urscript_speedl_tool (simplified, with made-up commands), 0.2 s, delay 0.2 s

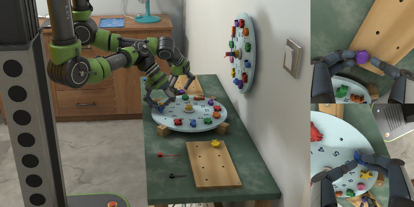R 10 676 1325, 7 100 -3, -93 7 37, 14, tips 0 -19 129, 12 8 130, -12 17 130. L 112 705 1549, 6 100 4, 86 -7 51, 31, tips 0 25 129, 12 -23 130, -12 -24 131. Base. Camera 728, 0 44 90, 100 1 0

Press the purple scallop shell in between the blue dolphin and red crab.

right: speedl(in_tool([0.005, -0.002, 0.001, 0.00, 0.00, 0.00]), a=5)
right: rq_move(255)
right: set_thumb([0.000, 0.000, 0.000])
right: set_index([0.000, 0.000, 0.000])
right: set_middle([0.000, 0.000, 0.000])
left: speedl(in_tool([0.001, 0.001, 0.003, 0.00, 0.00, 0.00]), a=5)
left: rq_move(192)
left: set_thumb([0.000, 0.000, 0.000])
left: set_index([0.000, 0.000, 0.000])
left: set_middle([0.000, 0.000, 0.000])
set_base([0.000, 0.000, 0.00])
